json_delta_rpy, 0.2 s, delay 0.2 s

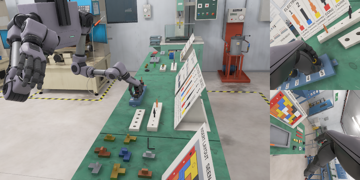R 483 -506 443, 2 -58 -82, 96 -23 19, 96, tips 15 -12 123, 26 105 124, 5 106 125, -16 106 122, -40 102 103. L 364 292 63, 0 0 -100, -88 -48 0, 26, tips 15 -27 125, 22 -69 125, 5 -69 125, -11 -40 65, -27 -38 59. Base. Camera 1120 -871 666, -51 78 -38, 85 53 -6

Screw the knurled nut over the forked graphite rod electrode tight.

{"left": {"position": {"x": -0.7, "y": 0.7, "z": -0.4}, "rotation": {"roll": 0.0, "pitch": 0.0, "yaw": -17.1}, "grip": 0.12, "ring": {"ring_x": 0.0, "ring_y": 0.0, "ring_z": -1.3}, "little": {"little_x": 0.0, "little_y": 0.0, "little_z": -1.4}}}
